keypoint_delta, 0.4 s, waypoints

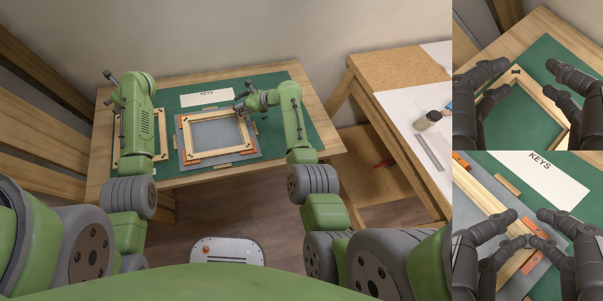R 44 666 566, -62 67 41, 54 -1 84, 20, tips 18 -18 146, 18 18 147, -18 8 146, -18 -8 146. L -396 594 528, -61 68 41, 57 1 82, 40, tips 18 28 147, 18 -28 147, -18 -28 147, -18 28 147. Base. Head 3 62. Camera 738, 0 88 47, 100 0 0

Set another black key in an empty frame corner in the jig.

R500503500t500500500i500500500m500488494r500513494 L500500500497500496503500504t500500500i500500500m500500500r500500500 B500500500
